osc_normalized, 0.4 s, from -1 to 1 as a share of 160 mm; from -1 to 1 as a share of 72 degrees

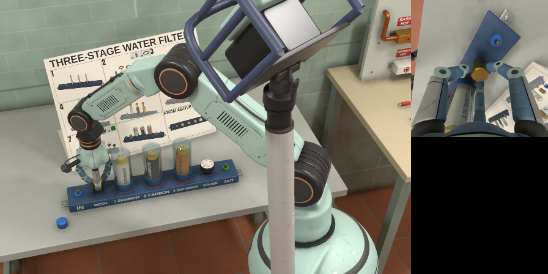R 558 112 72, 0 0 -100, 75 -67 0, 27, tips 0 -20 146, 18 11 147, -19 12 147. Base. Camera -335 944 1266, 40 -64 -65, -85 -53 1

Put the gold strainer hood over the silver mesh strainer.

[-0.004, 0.005, 0.001, 0.000, 0.000, 0.008, 0.58, 0.000, -0.071, 0.022, 0.112, 0.053, 0.048, -0.103, 0.065, 0.043, 0.000, 0.000, 0.000]
